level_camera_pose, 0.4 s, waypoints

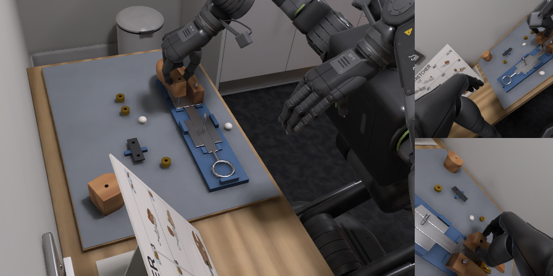R -11 619 819, -8 99 13, -90 -1 -43, 10, tips 15 30 124, 15 65 125, 7 45 62, -10 42 56, -22 42 51. L 238 509 597, 0 100 0, 95 0 30, 96, tips 15 12 123, 21 -106 124, 4 -106 125, -13 -107 122, -28 -104 102. Camera 718, 6 70 71, 100 -9 0
R497655455492599513410499457010t500500500i500500500m500500500r500500500l500500500 L560627399500600500595500530096t500500500i500500500m500500500r500500500l500500500

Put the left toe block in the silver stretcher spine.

R497656455492599513410499457000t503531486i506468486m500499501r500499500l501499500
